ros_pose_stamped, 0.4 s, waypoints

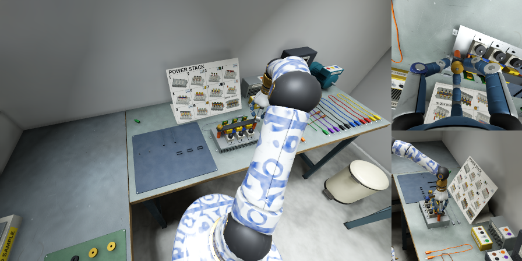R 518 -282 127, -1 -1 -100, 10 99 -1, 30, tips 0 -23 146, 20 12 147, -20 11 146. Base. Camera 16 135 689, 64 -13 -76, -20 -98 0
pose: {position: {x: 0.5175, y: -0.2823, z: 0.1274}, orientation: {x: -0.052, y: -0.999, z: 0.004, w: 0.004}}
gripper: {position: 0.0304}
thumb: {thumb_x: 0.0000, thumb_y: -0.0229, thumb_z: 0.1461}
index: {index_x: 0.0204, index_y: 0.0119, index_z: 0.1469}
middle: {middle_x: -0.0201, middle_y: 0.0114, middle_z: 0.1462}
base: {forward: 0.0000, left: 0.0000, turn_left: 0.000}

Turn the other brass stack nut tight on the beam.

pose: {position: {x: 0.5169, y: -0.2821, z: 0.1281}, orientation: {x: 0.327, y: -0.945, z: 0.001, w: 0.002}}
gripper: {position: 0.0302}
thumb: {thumb_x: 0.0000, thumb_y: -0.0224, thumb_z: 0.1461}
index: {index_x: 0.0202, index_y: 0.0119, index_z: 0.1470}
middle: {middle_x: -0.0203, middle_y: 0.0114, middle_z: 0.1461}
base: {forward: -0.0001, left: 0.0000, turn_left: 0.000}
